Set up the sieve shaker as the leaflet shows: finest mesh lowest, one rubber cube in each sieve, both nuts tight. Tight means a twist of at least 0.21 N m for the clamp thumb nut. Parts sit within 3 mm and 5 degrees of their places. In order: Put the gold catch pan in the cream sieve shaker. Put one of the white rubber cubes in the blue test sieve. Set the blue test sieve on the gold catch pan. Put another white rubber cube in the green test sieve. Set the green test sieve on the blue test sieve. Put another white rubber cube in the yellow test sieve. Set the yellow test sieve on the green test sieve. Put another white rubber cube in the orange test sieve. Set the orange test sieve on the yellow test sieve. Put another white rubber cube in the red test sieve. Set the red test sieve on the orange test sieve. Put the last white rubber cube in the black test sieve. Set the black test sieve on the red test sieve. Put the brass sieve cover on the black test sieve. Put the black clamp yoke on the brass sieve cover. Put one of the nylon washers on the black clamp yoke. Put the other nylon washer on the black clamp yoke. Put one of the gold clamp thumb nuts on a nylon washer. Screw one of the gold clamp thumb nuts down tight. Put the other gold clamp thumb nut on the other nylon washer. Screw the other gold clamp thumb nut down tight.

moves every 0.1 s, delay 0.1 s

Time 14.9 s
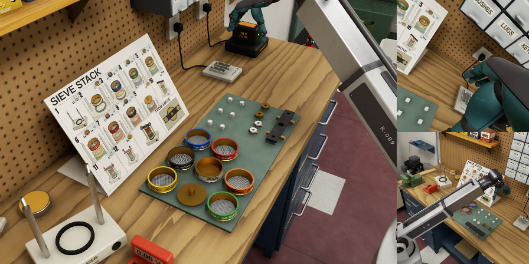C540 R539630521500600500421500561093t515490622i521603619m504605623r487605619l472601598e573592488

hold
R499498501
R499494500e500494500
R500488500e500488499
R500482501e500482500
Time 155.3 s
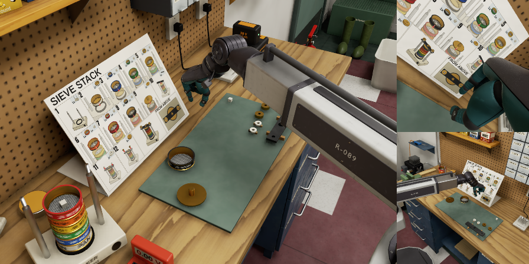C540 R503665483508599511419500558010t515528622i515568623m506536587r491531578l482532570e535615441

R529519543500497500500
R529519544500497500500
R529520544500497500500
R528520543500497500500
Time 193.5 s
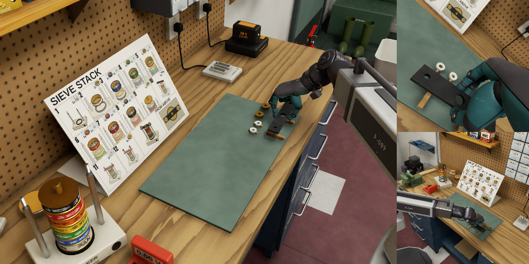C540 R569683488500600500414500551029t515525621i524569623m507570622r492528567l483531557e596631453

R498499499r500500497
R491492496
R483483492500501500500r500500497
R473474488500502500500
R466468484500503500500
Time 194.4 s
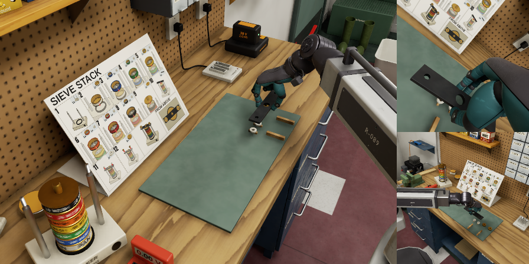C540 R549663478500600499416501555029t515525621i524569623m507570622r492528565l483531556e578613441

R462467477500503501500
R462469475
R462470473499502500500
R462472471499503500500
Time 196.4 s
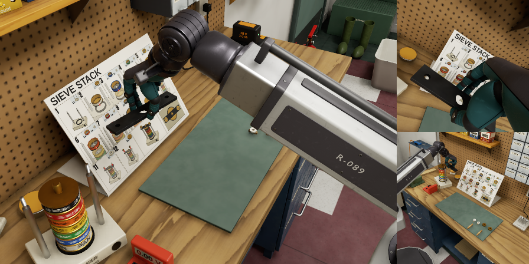C540 R468624410499600498429500570029t515525621i524569623m507570622r492528565l483531556e510583382

R459508466
R459508467499502500500t501516496m499492498
R459508466499503500500
R459508466499503501500
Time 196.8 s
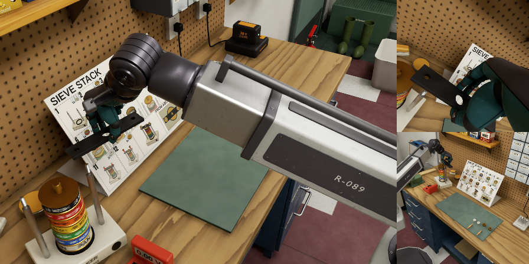C540 R453627397499600498431500573029t515525621i524569623m507569622r492528565l483531556e497585373

R460508466500503501500
R463509469500503501500
R472512478
R484514487
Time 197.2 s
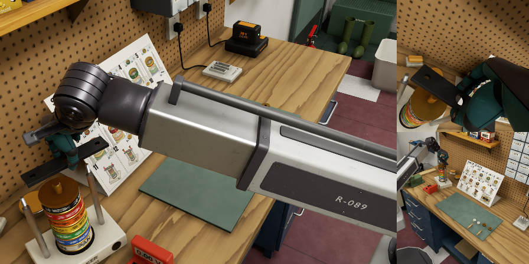C540 R434631382498600498435500576029t515525622i524569623m506570623r492528565l483531556e479588359

R494511495
hold
R500500502
R500499502
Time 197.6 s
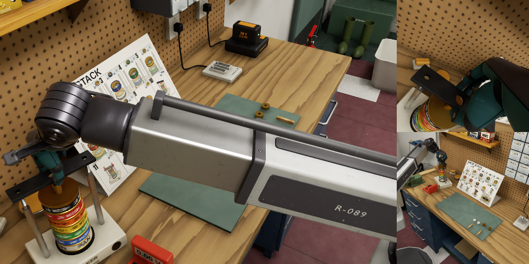C540 R431635379498600498435500576029t515525622i524569623m506570623r492528565l483531556e477591357

hold
hold
R501499502
hold
R501499502
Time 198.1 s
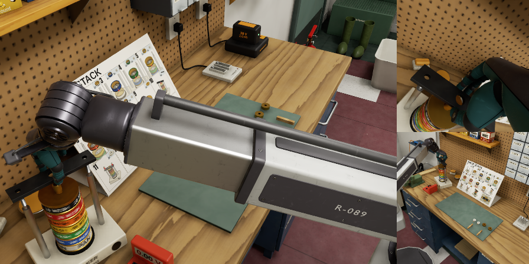C540 R431635380497600498435500576029t515525622i524569623m506570623r492528565l483531556e477591358

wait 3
R500501502
R500503502500501500500
R500505502
R499505501500501499500
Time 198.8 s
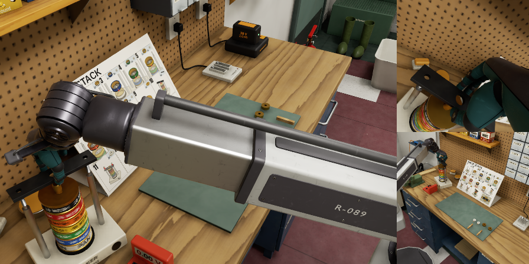C540 R431636380497600498436500577029t515525622i524569623m506570623r492528565l483531556e477592358

R499505501
R500505501
R500505502
R500505502
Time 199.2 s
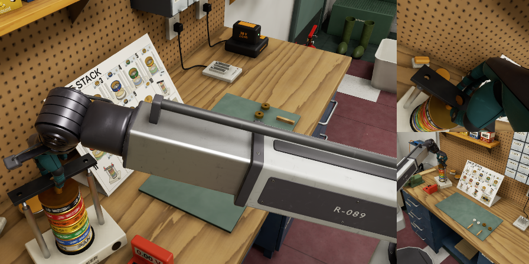C540 R431638380498600498436500577029t515525622i524569623m506570623r492528565l483531556e477594358

R500505501
R501505501
R501506501
R500506502
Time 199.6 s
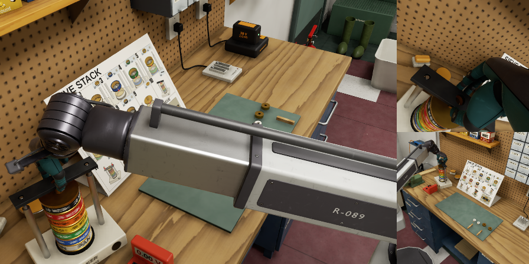C540 R431640380498600498436500577029t515525622i524569623m506570623r492528565l483531556e477596358

R500505501
R500505501
R500505501
R500505502
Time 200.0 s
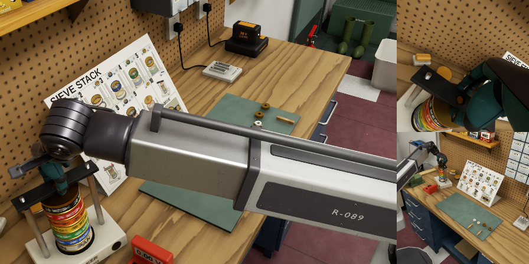C540 R431643380498600498436500577029t515525622i524569623m506570623r492528565l483531556e477598358

R500504502
hold
hold
Rt502512497i499493499m499494498
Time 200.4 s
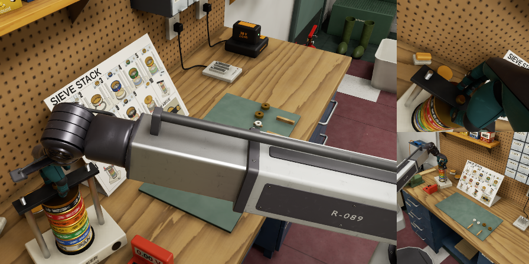C540 R431644380498600498436500577029t515525622i524569623m506569623r492528565l483531556e477599358

Rt501504499i500498499m500498499r500500499
Rt500499500i500501500m500501500r500501500l501500500
Rr499500500l500500499
Rt500499500i500501500m500501500r500500499l499500500
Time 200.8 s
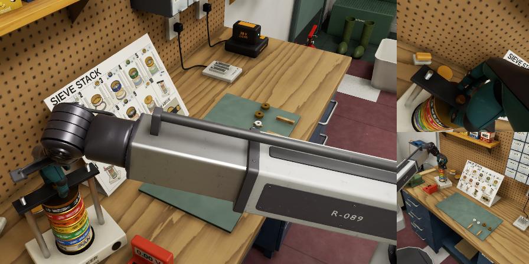C540 R431644380498600498436500577032t515523622i524571623m506571623r492529565l483531556e477599358

Ri500501500m500501500r500500499l500500501
Rt500497500i500503500m500504500l500500501
Rt500494500i500506500m500507500r500500503l501499504
Rt500494500m500507500r500501506l500500508
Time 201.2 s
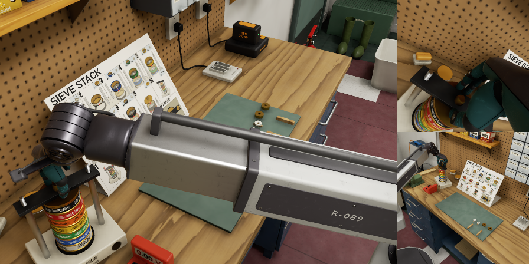C540 R431644380498600498436500577038t515521622i524574623m506574623r492529565l483531557e477599358

Rt500496500m500506500l500499508
R500498501t500499500l500501508
R501489501m500500501r500501503l500501505
R501478501t500501500m500498500r499501503l500502504
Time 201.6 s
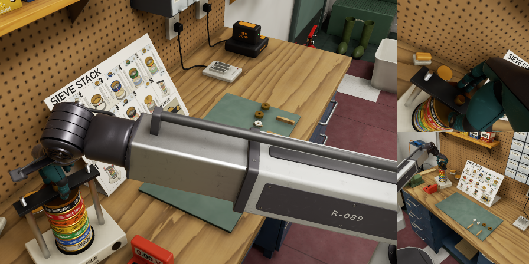C540 R431644380498600498436500577046t515517622i524577623m506580623r492530572l482531565e477599358

R500473502m500497500r499501503l500502504
R500476502r499501503l500501502
R500485502r500501503l500501502
Rr500500502
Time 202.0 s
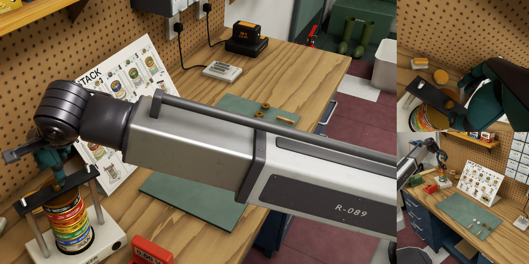C540 R431633380498600498436500577044t515518622i524577623m506577623r491531577l481532569e477589358

hold
R500500501l501500501
R501499502t500501500i500498500m500498500l501500502
R507495507499502500500t500504500i500495500m500495500
R515492514499505500500m500496500l500500501
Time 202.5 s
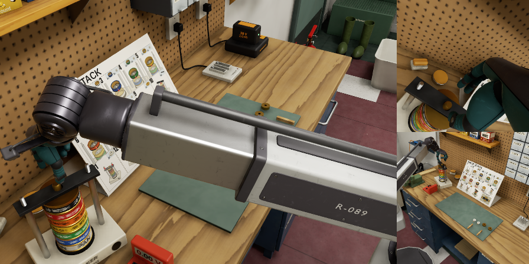C540 R432633380498600498436500577043t515518622i524576623m506576623r491531578l482532570e477589358

R527495525500509500500t500502500i499499500m500499500
R536501534501512500500t501508498i499496499m500496499r500499497l501500499
R542505538500513499500t500502500i500499500m500499500r500500499l501500500
R542507538500513499500t501504499i500497499m500497499r500500499
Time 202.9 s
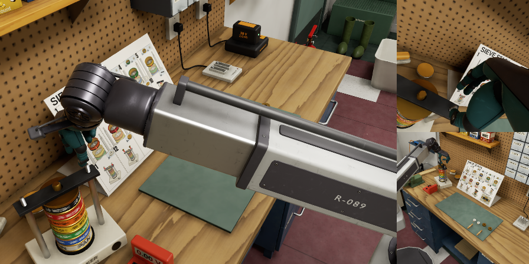C540 R444632391498600498448500585032t515524621i523571623m506571622r491531578l482532570e484588363

R542511538500513499500t500498501i500501500m500501500r500500501l500500501
R541515538501513499500
R540518538501513499500m500502501
R540520536500513499500r500500499
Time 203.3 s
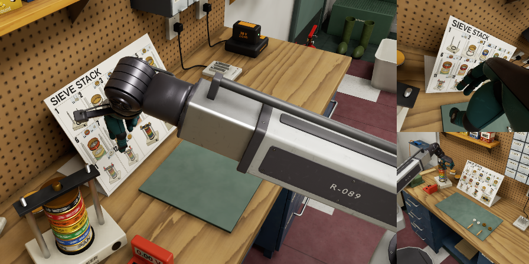C540 R462637406498600499464501593033t515524622i523571622m506571622r491531579l482532570e497592373

R540521536500513499500
R540522537501513499500
R539522536501512499500
R539523536500512499500
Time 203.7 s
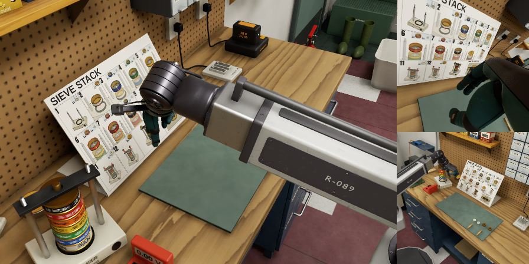C540 R480647422498600499484501599034t515523622i523572623m506572623r491531578l482532570e511601385

R539523536500513499500
R539522536501513499500
R539522536501513499500
R539522536500512499500
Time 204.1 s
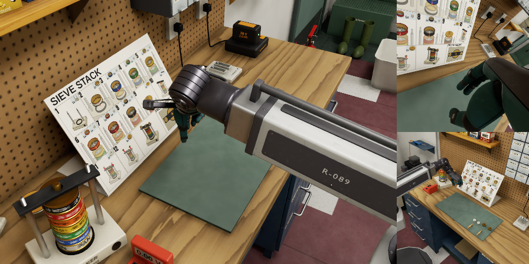C540 R497656437498600499503501600034t515523622i523572623m506572623r491531578l482532570e521609395

R539522536500513499500
R539522536501513499500
R539522536501512499500
R539522535500512499500
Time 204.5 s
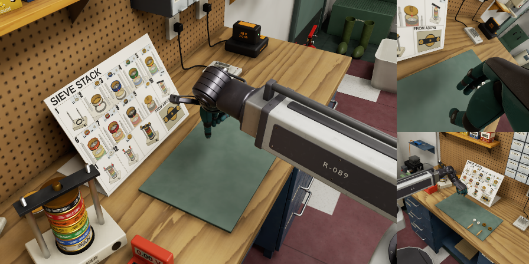C540 R514665451499600499520501598034t515523622i523572623m506572623r491531578l482532570e530617407

R538522535500513499500
R538523536501513499500
R539524536501512499500
R538523536500512499500
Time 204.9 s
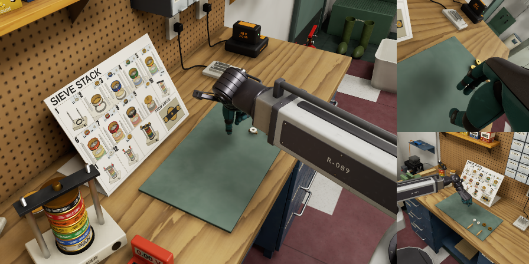C540 R528674464499600499536501593034t515523622i523572623m506572623r491531578l482532570e537622416

R537522535500512499500
R535521533501512499500
R528519525501509499500
R518516518500506499500
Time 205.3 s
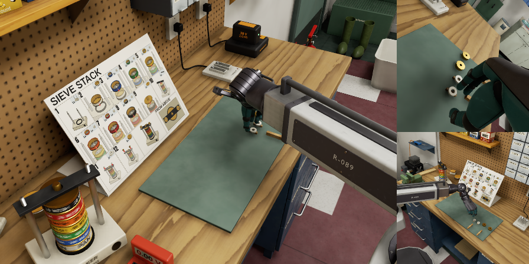C540 R544683477499600499551501586034t515523622i523572623m506572623r491531578l482532570e545630429

R508509509
R502503504
hold
hold
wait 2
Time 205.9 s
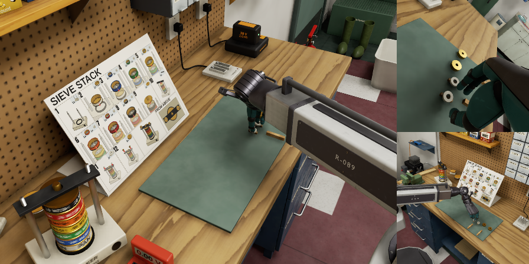C540 R547686480500600499554501584034t515523622i523572623m506572623r491531578l482532570e548633434

R499501500
hold
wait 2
R497507507501500500500
R495514512
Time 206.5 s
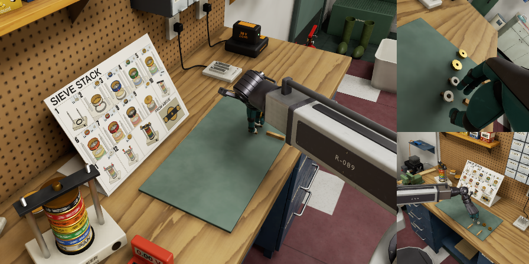C540 R547686480500600499554501584034t515523622i523572623m506572623r491531578l482532570e547634434

R496518510
R498517505
R499510502
hold
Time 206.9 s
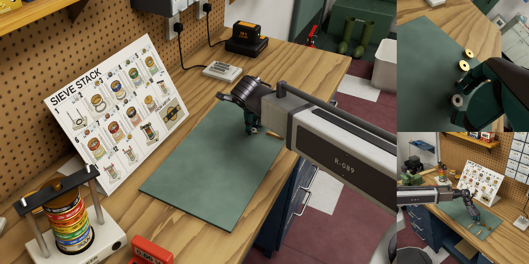C540 R546693484500600500554500584034t515523622i523572623m506572623r491531578l482532570e546640437

hold
Rt500502500i500501501m500498500
Rt500505500i500498501m500494500
Rt500509500i500494500m500491500
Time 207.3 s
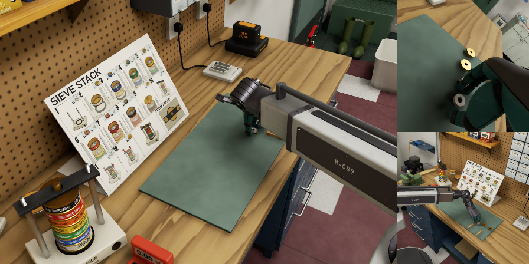C540 R546693484500600500554500584033t515524622i523572623m506571623r491531578l482532570e546640437

Rt500510500i500492500m500489500
Rt500504500i500492499m500494500
Rt500499500i500494500m500499500
Rt500503499i500498500m500497499
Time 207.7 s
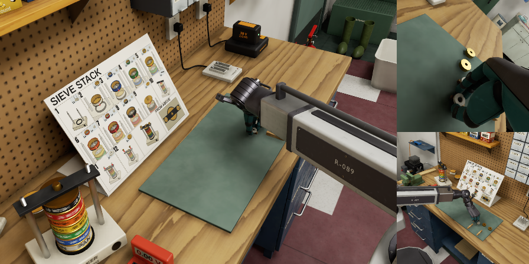C540 R546693484500600500554500584018t515531622i523564623m506563624r491531578l482532570e546640437

Rt501508497i500498499m500495498r500499497l501500499
Rt501511497i500497499m500494498r500499496l502499496
Rt500506498i500499499m500496498r500499496
Rt500506498i499498500r500499496l501499496
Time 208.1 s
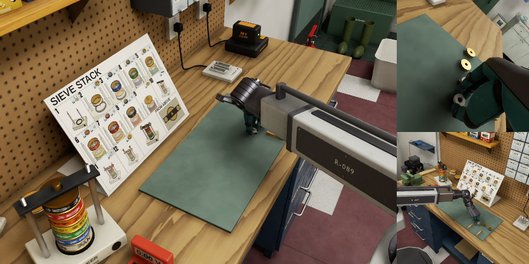C540 R546693484500600500554500584016t516532622i524562622m506563623r491530576l483531568e546640437

Rt500507498m500495498r500499496l501499496
Rr500499496
Ri500497499r500499496l501500497
R499496500r500499496l501500498
